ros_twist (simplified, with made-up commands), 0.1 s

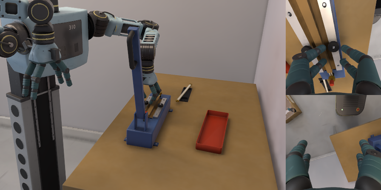R 329 -262 304, 0 0 -100, 0 100 0, 112, tips 19 -66 131, 19 66 131, -19 66 131, -19 -66 131. L 351 249 102, -1 12 -99, -99 -13 0, 32, tips 19 24 132, 19 -24 131, -19 -24 131, -19 24 131. Base. Camera 1034 -813 640, -51 77 -38, 82 57 3

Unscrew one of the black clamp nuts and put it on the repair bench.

right_twist: {linear: {x: 0.000, y: 0.000, z: 0.000}, angular: {x: 0.00, y: 0.00, z: 0.00}}
right_gripper: {position: 0.112}
right_thumb: {thumb_x: 0.000, thumb_y: 0.000, thumb_z: 0.000}
right_index: {index_x: 0.000, index_y: 0.000, index_z: 0.000}
right_middle: {middle_x: 0.000, middle_y: 0.000, middle_z: 0.000}
right_ring: {ring_x: 0.000, ring_y: 0.000, ring_z: 0.000}
left_twist: {linear: {x: 0.032, y: -0.016, z: -0.005}, angular: {x: 0.00, y: 0.00, z: -2.09}}
left_gripper: {position: 0.033}
left_thumb: {thumb_x: 0.000, thumb_y: 0.000, thumb_z: 0.000}
left_index: {index_x: 0.000, index_y: 0.000, index_z: 0.000}
left_middle: {middle_x: 0.000, middle_y: 0.000, middle_z: 0.000}
left_ring: {ring_x: 0.000, ring_y: 0.000, ring_z: 0.000}
cmd_vel: {linear: {x: 0.000, y: 0.000}, angular: {z: 0.00}}
